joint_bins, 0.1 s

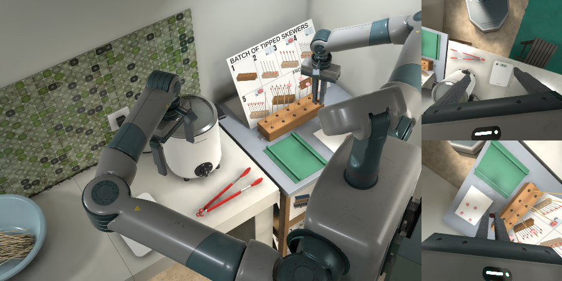R joints 11 94 -35 100 89 -66 96, 402 -659 180, -2 -1 -100, 100 5 -2, 15. L joints 97 11 -84 92 -82 97 -98, 577 -37 411, 0 0 -100, 0 100 0, 128. Torso joints 813. Base. Camera -92 690 1518, 41 -54 -74, -85 -53 -8

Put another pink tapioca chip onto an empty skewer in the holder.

141 114 136 118 118 107 118 20 128 128 128 128 128 128 128 255 128 128 128 128
